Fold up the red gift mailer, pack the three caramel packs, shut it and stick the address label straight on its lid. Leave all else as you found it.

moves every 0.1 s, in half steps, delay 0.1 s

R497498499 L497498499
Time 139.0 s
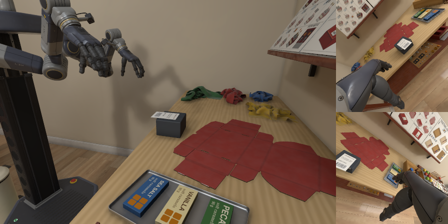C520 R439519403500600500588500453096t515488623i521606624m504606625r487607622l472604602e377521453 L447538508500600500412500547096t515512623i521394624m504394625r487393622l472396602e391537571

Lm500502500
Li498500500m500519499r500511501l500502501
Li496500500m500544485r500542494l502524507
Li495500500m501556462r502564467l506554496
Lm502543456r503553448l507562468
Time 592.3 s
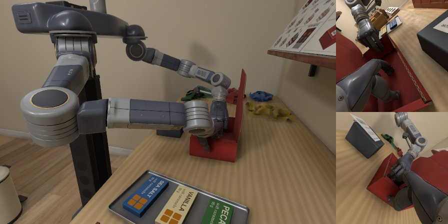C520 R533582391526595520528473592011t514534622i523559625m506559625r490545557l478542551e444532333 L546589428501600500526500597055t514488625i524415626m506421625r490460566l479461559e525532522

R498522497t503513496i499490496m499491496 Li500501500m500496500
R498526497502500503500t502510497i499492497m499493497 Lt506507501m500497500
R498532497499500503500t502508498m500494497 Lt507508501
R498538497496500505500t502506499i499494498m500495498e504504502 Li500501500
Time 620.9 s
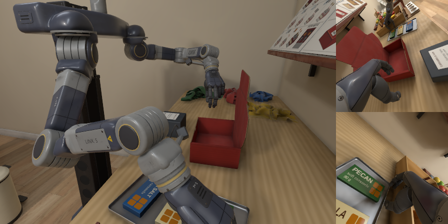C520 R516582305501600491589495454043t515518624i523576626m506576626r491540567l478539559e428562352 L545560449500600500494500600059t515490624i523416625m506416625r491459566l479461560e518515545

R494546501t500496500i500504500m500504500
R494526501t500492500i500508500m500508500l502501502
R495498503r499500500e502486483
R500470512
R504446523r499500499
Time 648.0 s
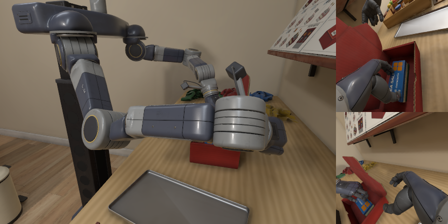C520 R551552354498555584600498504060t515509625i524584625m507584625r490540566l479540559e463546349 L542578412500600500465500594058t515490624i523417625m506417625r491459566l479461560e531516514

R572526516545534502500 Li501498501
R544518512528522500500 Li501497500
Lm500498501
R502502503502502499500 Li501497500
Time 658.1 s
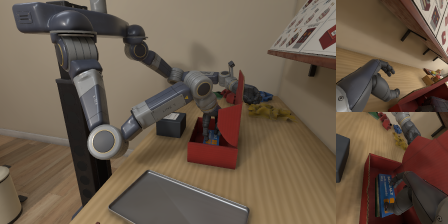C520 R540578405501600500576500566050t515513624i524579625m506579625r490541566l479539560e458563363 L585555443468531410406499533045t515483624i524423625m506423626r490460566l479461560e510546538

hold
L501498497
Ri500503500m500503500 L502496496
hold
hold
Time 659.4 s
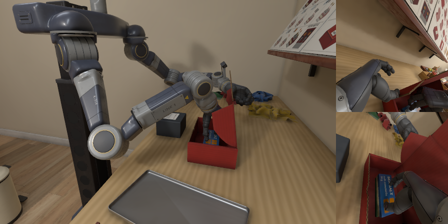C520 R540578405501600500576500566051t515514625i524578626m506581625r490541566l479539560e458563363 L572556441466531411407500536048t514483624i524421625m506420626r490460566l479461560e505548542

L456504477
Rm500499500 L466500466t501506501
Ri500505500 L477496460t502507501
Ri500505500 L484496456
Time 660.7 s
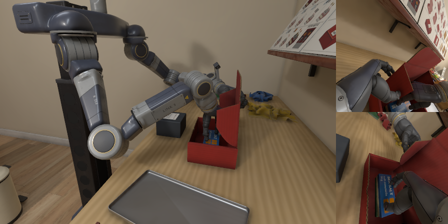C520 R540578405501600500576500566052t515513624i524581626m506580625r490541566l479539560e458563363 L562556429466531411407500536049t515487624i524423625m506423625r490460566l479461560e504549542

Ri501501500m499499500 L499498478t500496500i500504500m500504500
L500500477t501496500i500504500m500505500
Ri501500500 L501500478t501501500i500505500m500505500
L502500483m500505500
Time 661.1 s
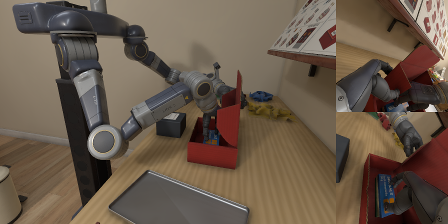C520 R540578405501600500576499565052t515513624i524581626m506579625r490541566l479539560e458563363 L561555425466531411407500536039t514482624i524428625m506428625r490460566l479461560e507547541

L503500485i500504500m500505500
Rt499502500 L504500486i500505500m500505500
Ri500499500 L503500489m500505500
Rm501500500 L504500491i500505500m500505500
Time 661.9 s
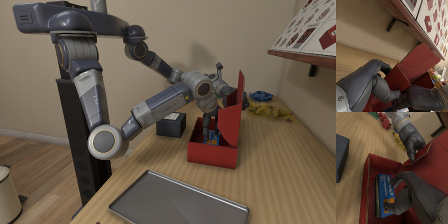C520 R540578405501600500576500565052t515513624i524581625m506579625r490541566l479539560e458563363 L563555421466531411407500536034t515486624i524438626m506435625r490460566l479461560e510546537

R495520496 Lr500500498l500500498
R491510496499504503500 Li500504499m500505499
R488498495501508502500t499503500i500498500m500501500 Lt501493499i500505499m500504499l501500498
R489476497i500498500 Lt501493499i500505499m500505499r500500499
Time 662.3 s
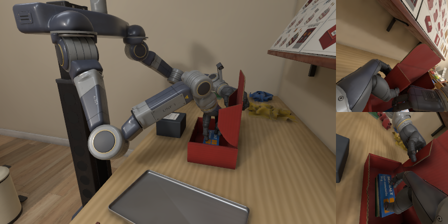C520 R540578405500600499576500565050t514515625i524580625m506580625r490541566l479539560e458563363 L564555420466531411407500536025t515479624i523440625m506440625r490460564l478460558e510546537

R492458498t500499500i500499500 Lt501492499i499505499r500499499l501500498
R497468499t501498500i500501500 Lt501491499i499506499m499505499r500499499
R497488499 Lt501490498i499506498m499506498r500499498
Lt501490498i499506498m499507497l500499498
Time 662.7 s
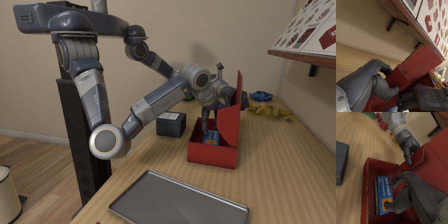C520 R539572405500600500578500563049t514515625i524579625m506580625r490541566l479539560e460561362 L564555420466531411407500536017t515475624i523444624m506443624r490459562l479460557e510546537

Lt500490498i499507498m500507497r500500498
L498498501t500491498m500506498
R498500501 Lt500491498i499506499m500506498r500499498l500500499
L497498502t500489497i499506498m500507498l500500499
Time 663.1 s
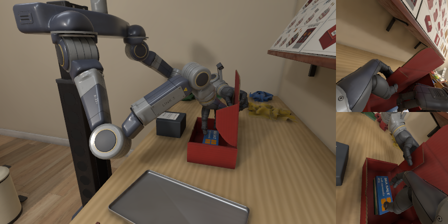C520 R538572405500600500578500563051t515514625i524580625m506580625r490541566l479539560e460561362 L564555420466531411407500536006t515469623i523449623m506448623r490459560l479459555e510546537

Lt501487497i499507498m500507498r500499498
L497500502t501485496i499508498m499508498l500500499
Lt501483495m499509497
Lt501481494i498510496m499511495r500500499l500499499
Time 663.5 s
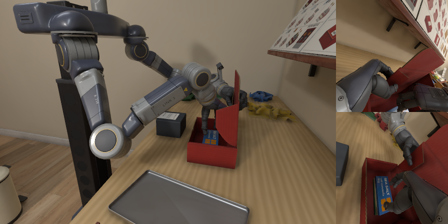C520 R539572405500600500578500563051t515514625i524580625m506580625r490541566l479539560e460561362 L564555420466531411407500536004t515469623i523450624m506449624r490458559l478459554e510546538

Lt501479493i497511496m499511494l501499499
R497480499t500493500i500506500m500506500 L496498500t500489497i498505498m498506497
R497446499 L494498501t500499500i500499500m498500500r500500501l500501501
R484420493507502500500 L493498504t500501500i500497500m499498500
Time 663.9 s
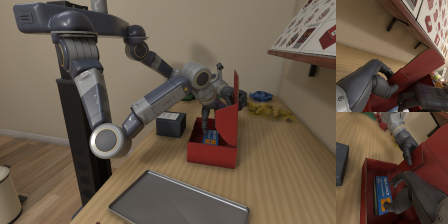C520 R539570405500600500578500563053t515513625i524581625m506581625r490541566l479539560e460561361 L564555420466531411407500536004t516470624i524452625m507451624r490458558l479459552e510546538

R458412483522508499500 L492500509t500502500i500496500m500496500
R448406475532510500500e482494478 L492500514t500503500i500496500m500496500
R462400474535508500500e497480474 L494498517t500506500i500488500m500488500r500501501l500500501
R489396477532504502500 L496498521t500515499i500479499m500481499r500502503l501501503
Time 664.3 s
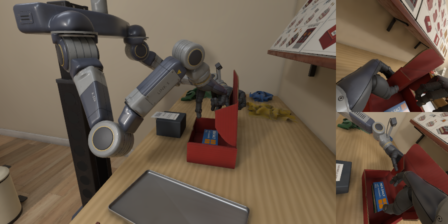C520 R532551402501599514581491558063t515508625i524585625m506586625r490541566l479539560e461557357 L562555422466531411407500536014t515474624i524446625m507445625r490458559l478460554e508547539

R518398480528498504500 L499500526t500525499i500467498m499469498r500502504
R537398483528496504500 L504500530t500528498i499472499m499475500r500502503l501501503
R544398484528496504500 L506500534i499486500m500486500r500500502l501501502e486502513
R558414480523496503500 L504498539t500503500i500499501m500497501r500500502l500500502
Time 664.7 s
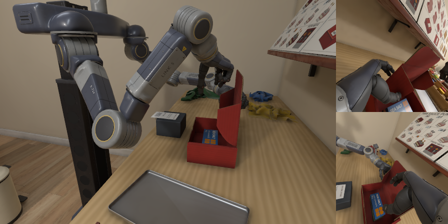C520 R534528398498593537581480555063t515507625i524586625m506586625r490541566l479539560e469546353 L563555428466531411407500536067t515497624i524415624m506416624r490460562l479461557e505548542

R577442474514498501500 L507498547t500493501r500500502l500500502
R578486475507498500500 L512500556t500489502r500500502
R563538482 L516500567t500491500m500501500
R538556490 L512498560507506492500t500494500r500499501e490494515
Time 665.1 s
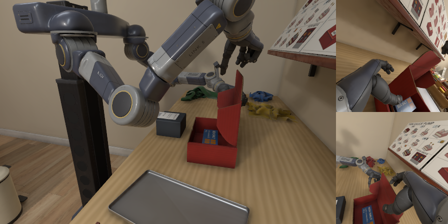C520 R550515394495588548580475554063t515507625i524586625m506586625r490541566l479539560e479533354 L565555438466531411407500536070t515498624i524414625m506413625r490461565l479461559e500549546

R513532495 L501498534517518474500e512480509
L497498515522524462500e523476500
L496498509522524459500
L496498509524524458500
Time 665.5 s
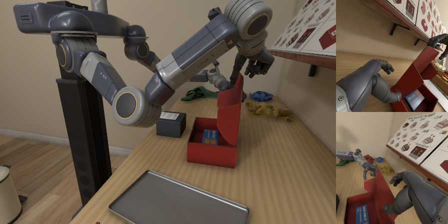C520 R555522392495588548580475554063t515507625i524586625m506586625r490541566l479539560e480535355 L566556447463546419412511546064t515493624i524414625m506414625r490460566l479461559e501547548

L494500510525526460500
L494500510525524460500
L493500508524524458500
L493500508524524458500e518470503
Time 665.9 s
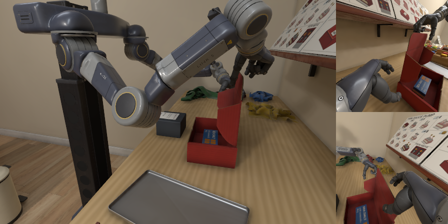C520 R555523392496588548580475554063t515507625i524586625m506586625r490541566l479539560e480535355 L566557450468571437429526565064t515493624i524414625m506414625r490460566l479461559e505541548

L493500508525524460500e516470504
L492502509525524460500e514474504
L492502509522524459500e510474506
L493502511522524459500
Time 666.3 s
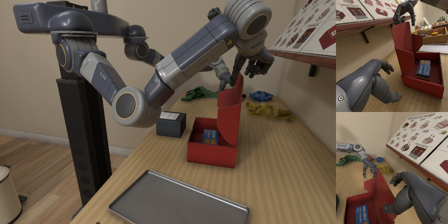C520 R555523392496588548580475554063t515507625i524586625m506586625r490541566l479539560e480535355 L565558453484589458452531582064t515493624i524414625m506414625r490460566l479461559e508535549

L491502512525524460500
L493502508520520470500
L495500503508510486500
hold
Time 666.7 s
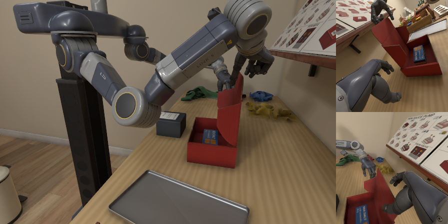C520 R555523392496588548580475554063t515507625i524586625m506586625r490541566l479539560e480535355 L565559456505597475476526594064t515493624i524414625m506414625r490460566l479461559e509531551

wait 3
L497500499
L496500498
hold
hold
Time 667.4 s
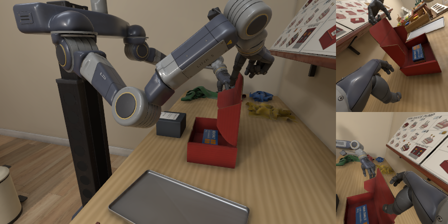C520 R555523392496588548580475554063t515507625i524586625m506586625r490541566l479539560e480535355 L565560456506597475477526594064t515493624i524414625m506414625r490460566l479461559e508531551

hold
L480528502493522500500
L464556505487544501500
L456566505484550500500
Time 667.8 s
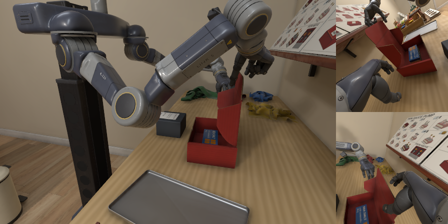C520 R555523392496588548580475554063t515507625i524586625m506586625r490541566l479539560e480535355 L562564456503596471488529595064t515493624i524414625m506414625r490460566l479461559e508534550

L455566498483548498500e490548471
L454564481482534501500e492544470
L457558462485520502500e489544469
R497498490 L469536458491510501500e498528473
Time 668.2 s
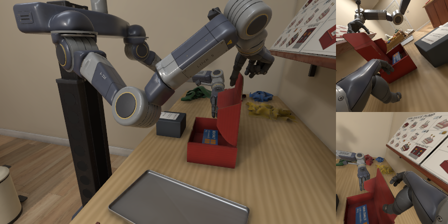C520 R555523392496588548580475554063t515507625i524586625m506586625r490541566l479539560e480535355 L552579453492591459516541590064t515493624i524414625m506414625r490460566l479461559e504546545

R494498478 L484510461
R491498464 L490500455
R488498451 L490500448
R488498444e486488480 L488500444
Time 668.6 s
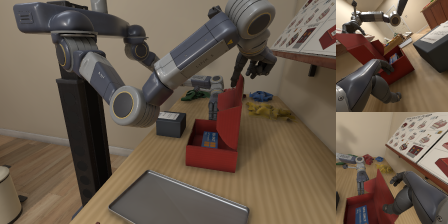C520 R554522386496588548580475554063t515507625i524586625m506586625r490541566l479539560e479534354 L548581443491590457519544588063t515493624i524414625m506415625r490460566l479461559e505550540

R488500447e488486479 L488500447
R489500458 L489498458
R492498470 L494498469m501499500
R494498485 L497498483e509492492
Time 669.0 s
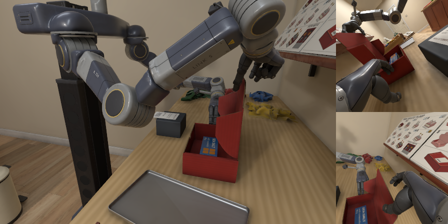C520 R552523375496588548580475554063t515507625i524586625m506586625r490541566l479539560e476532350 L546581432491590457519544588063t515493624i524414625m506415625r490460566l479461559e508551534

hold
Lm500498500
hold
R495500503 L500496504
R475502505 L514484513506502499500
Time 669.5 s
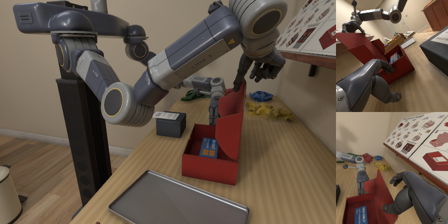C520 R552523374496588548580475554063t515507625i524586625m506586625r490541566l479539560e476531349 L546581431491590457519544588064t515492624i524414625m507414625r490460566l479461559e509550533

R454506508 L529470522510504497500
R446508511502500499500 L538462517510504497500m500501500
R443510513 L543464507511504498500
R429514518 L547470498511502498500
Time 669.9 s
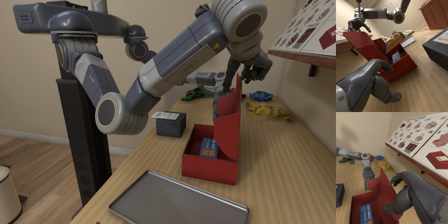C520 R544524376496588548580474554063t515507625i524586625m506586625r490541566l479539560e471538349 L552576435491592463521538590064t515492624i524414625m507413625r490460566l479461559e514544533

R415518524e444546491 L548474491510500497500
R408524526e431546489 L549472488508500498500e538456462
R409532527498500501500e425546495 L547472484508500498500e535454457
R415544529494504497500i500498500e420550505 L545476478507500496500
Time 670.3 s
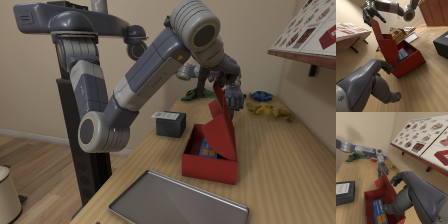C520 R527528380496588548580474553064t515507625i524587625m506586625r490541566l479539560e459548348 L564570433492595470523531592064t515492624i524414625m507414625r490460566l479461559e522535526

R418554529486510492500e420560526 L537478469507500496500
R422562529480514489500 L524484458
R429568530476516486500i500498500 L510490450503500498500
R438576529474518487500 L501496446
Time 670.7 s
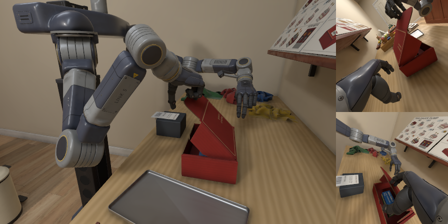C520 R509541386505592539583474550064t515507625i524587625m506586625r490541566l479539560e440562354 L572566426493596474523527594064t515492624i524414625m507414625r490460566l479461559e528527514

R445578525474518487500i500497501 L494498446
R460570519478516490500 L492498454
R472562516482514492500i500498500 L494498462
R479556515483512494500 L494500466
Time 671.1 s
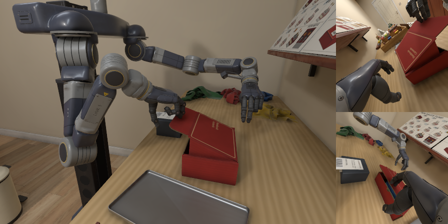C520 R498557390519596520587474542063t515507625i524586626m506586625r490541566l479539560e426578381 L572565414494597475524525594064t515492624i524414625m507414625r490460566l479461559e530525504

R485536511488506495500 L494500478
hold
R497502499498500501500
hold
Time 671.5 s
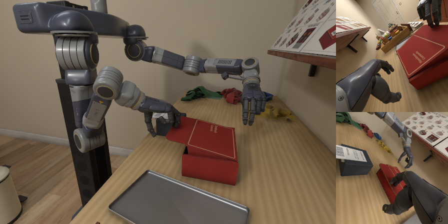C520 R495565392524597511588474539063t515507625i523585625m506586625r490541566l479539560e424581405 L571565410494597475524525594064t515492624i524414625m507414625r490460566l479461559e530525500

R498502501 L496500498
R497522502499500503500 L485516470e499502478
R495546503497500506500i501500500 L469536435e495508452
R495550503496500509500i500501500 L462548418e489514437
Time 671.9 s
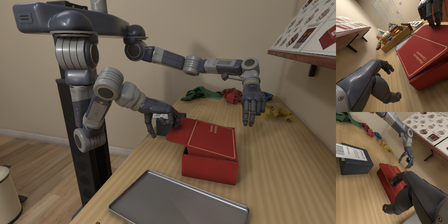C520 R495567392523597510589475539063t515507625i524585625m506586625r490541566l479539560e424581408 L570567407494597475523526594064t515492624i524414625m507414625r490460566l479461559e530525498

R497542502495500512500 L459548417e485516435
R497538502493500516500 L462538434
R497542502491500517500 L467526455
R498546501494500513500 L476516475
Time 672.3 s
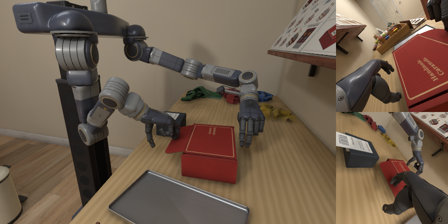C520 R494577392514599506590484540064t515507625i524585625m507587625r490541566l479539560e424579417 L562577389494597476524525594064t515492624i524414625m507414625r490460566l479461559e527528485

R498546501498500508500m499499501 L483506491
R502520499501500502500 L490502499
R507488496503500494500m499503501
R512464493505502488500m499504501
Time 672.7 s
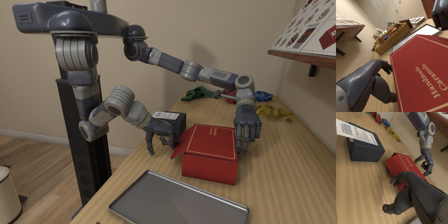C520 R494585392509599505591490541062t515507625i524585625m507582625r490541566l479539560e423578421 L558579386494597475523525594064t515492624i523414625m507414625r490460566l479461559e526530484

R518452492507502484500m499506501
R528452488513500486500m499509501
R535460484517498490500m498510501
R541470483521498492500m499511501 L494500501
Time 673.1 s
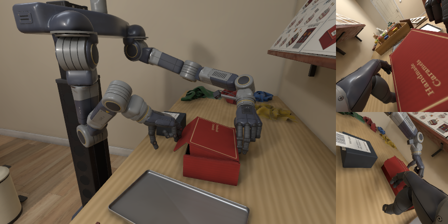C520 R498576391518598511589479541060t515507625i524585625m507580625r490541566l479539560e424580411 L559579386494597475523526594064t515492624i522413625m507414625r490460566l479461559e526530484

R547480482522498494500m499510501 Li503501500
R550490482522496494500m499509500 Li503501501
R551496484521496497500
R537500488513498499500
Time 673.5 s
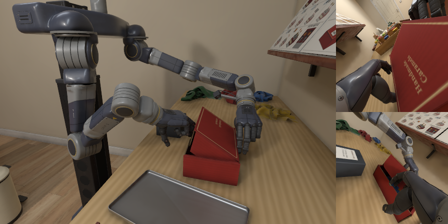C520 R508572388522594527587469539064t515507625i524585625m506587626r490541566l479539560e425580391 L559579386494597475523526594064t515492624i523414625m507414625r490460566l479461559e526530484

R515500494 Li503501500
R476494510497502502500m499500500
R436486521492504502500m499499500
R422474525492502502500m499498500 L493500504500502500500i502501500
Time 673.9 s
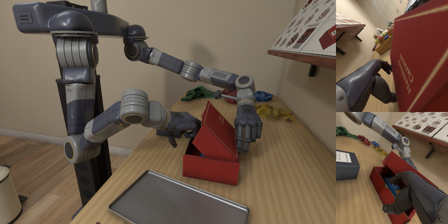C520 R511571387521593531586467539066t515507625i524585625m506591625r490541566l479539560e426579387 L559579385494597475523526594064t515492624i524414626m507414625r490460566l479461559e526530484

R428462523497500502500m499497500
R457444513510498497500
R489428502519494489500m501497500e497492432 Li500501500
R530432499524492493500
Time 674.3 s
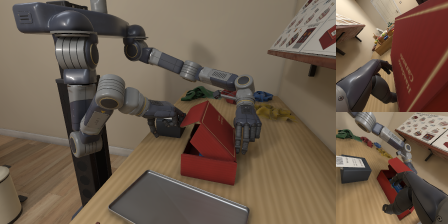C520 R497563391523592531586466538065t515507625i524585625m505589626r490541566l479539560e425581395 L558579386494597475523526594064t515492624i525414626m507414625r490460566l479461559e526530484

R563446505525492504500m501498500 Li499502500
R578454510525490511500
R581456513523490512500
R583454512524492509500
